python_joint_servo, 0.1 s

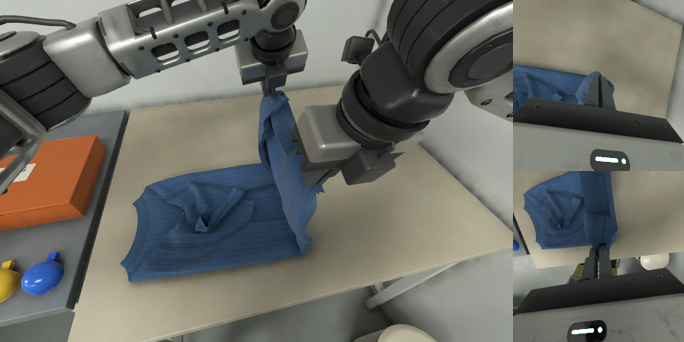R joints 81 35 -60 137 86 -105 82, 320 -81 687, 26 17 -95, 25 -96 -10, 4. L joints 90 7 -78 80 58 -90 83, 560 -26 690, 53 -2 -85, 19 -97 14, 3. Torso joints 418. Base. Head 0 48. Camera 119 0 923, 67 0 -74, 0 -100 0
right.servo_j([1.405, 0.616, -1.053, 2.383, 1.492, -1.827, 1.439])
right.gripper.move(0.004)
left.servo_j([1.566, 0.130, -1.358, 1.403, 1.011, -1.576, 1.445])
left.gripper.move(0.003)
torso.move(0.418)
base.move(0.000, 0.000, 0.000)
head.move(0.000, 0.839)

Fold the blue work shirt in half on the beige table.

right.servo_j([1.402, 0.646, -1.041, 2.405, 1.501, -1.833, 1.465])
right.gripper.move(0.006)
left.servo_j([1.567, 0.087, -1.361, 1.372, 0.999, -1.563, 1.434])
left.gripper.move(0.000)
base.move(0.000, 0.000, 0.023)
